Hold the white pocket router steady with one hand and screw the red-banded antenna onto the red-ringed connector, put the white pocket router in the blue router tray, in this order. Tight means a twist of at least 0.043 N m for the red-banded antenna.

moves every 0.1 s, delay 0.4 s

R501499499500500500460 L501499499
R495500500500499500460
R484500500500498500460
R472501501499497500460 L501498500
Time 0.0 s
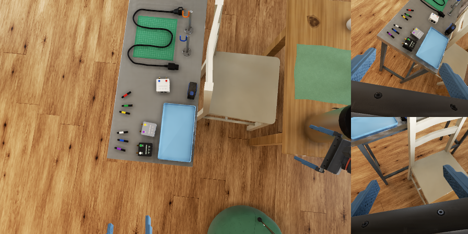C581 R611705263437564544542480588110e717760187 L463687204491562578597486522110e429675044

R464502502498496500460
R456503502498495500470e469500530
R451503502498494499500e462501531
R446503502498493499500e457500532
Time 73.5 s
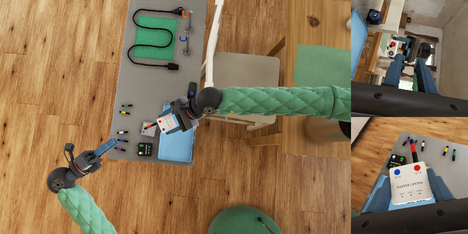C581 R491720279429567478466494594057e654656276 L447702266580503560505400499024e471729129

R514534491498511498500e498519500 Le500491507
R511539493499506499500
R506533496
R503527496
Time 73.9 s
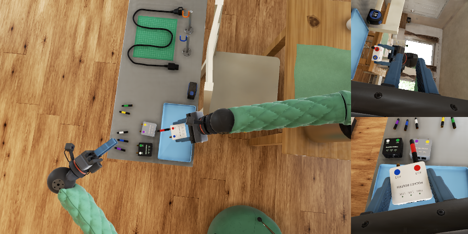C581 R501734274427568493489499599057e659648276 L447702266580503560504400499024e471728129

R501519497 L500498498
R500511497
R500505497e489503500
R500503497
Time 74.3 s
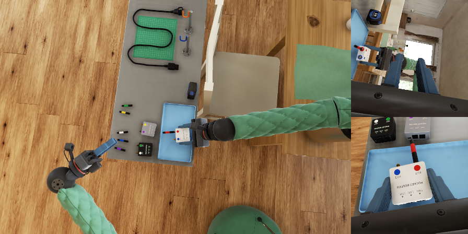C581 R504748273427568496495500600057e660656276 L447702266580503560505400499024e471728129

hold
hold
hold
hold
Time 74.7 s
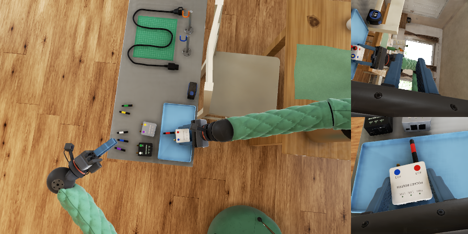C581 R504753273427568496495500600057e659660276 L447702266580503560505400499024e471729129

hold
R500499497
R500500496
hold
R500500496
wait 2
R500500497500501500519
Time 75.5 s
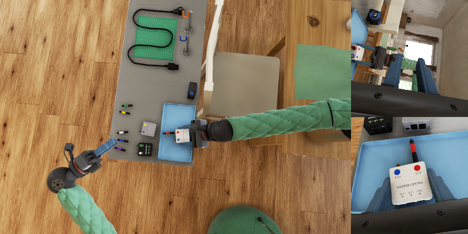C581 R504754273427568496495500600057e658660276 L447702266580503560504400499024e471729129

hold
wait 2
R501493497
R505483497
R509471498
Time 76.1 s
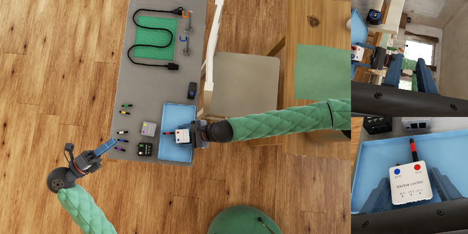C581 R504754272427569497495500600077e658661276 L447702266580503560504400499024e471729129

R513461499e509476501
R514455499
R515452499
R514458498
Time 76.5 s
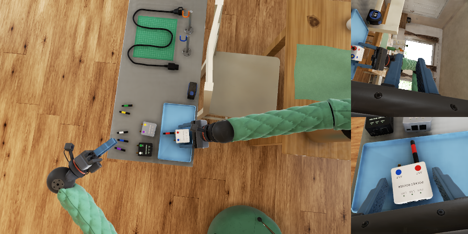C581 R505751272427568497496500600076e660659276 L447702266580503560504400499024e471729129

R510466499e508487499
R506476499e502489500
R503488498 Le501493507
Re494502501 L500499498
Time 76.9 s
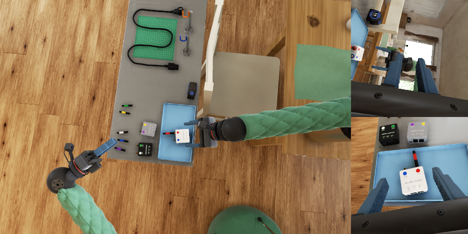C581 R511731273427568497496500600076e671647275 L447702266580503560505400499024e471729129

Le499499507
R499496499e493498501
Re492503501
hold
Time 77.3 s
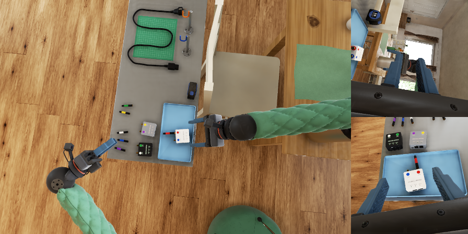C581 R514723273427568497496500600076e674644275 L447701266580503560505400499024e471727129

L501499498
hold
hold
hold
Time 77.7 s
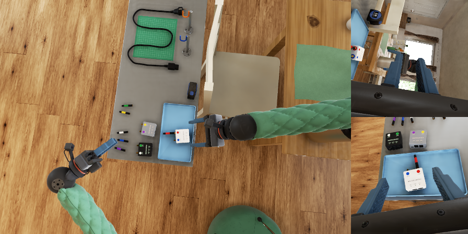C581 R514723273427568497496500600076e674643275 L447702266580503560504400499024e471727129

hold
hold
hold
hold
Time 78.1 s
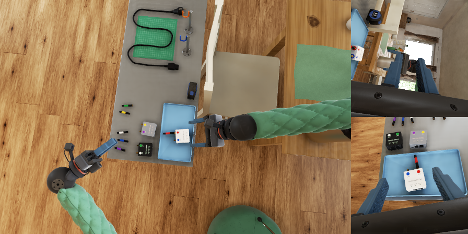C581 R514723273427568497496500600076e674644275 L447702266580503560505400499024e471728129

hold
hold
hold
hold
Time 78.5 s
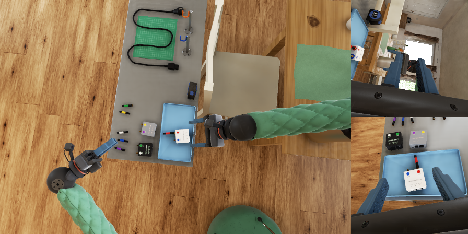C581 R514724273427568497495500600076e674644275 L447702266580503560505400499024e471728129

hold
hold
hold
hold
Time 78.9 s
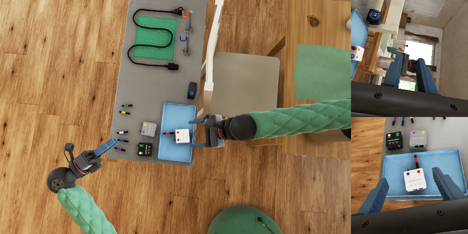C581 R514724273427568497495500600076e674644275 L447702266580503560505400499024e471728129

done
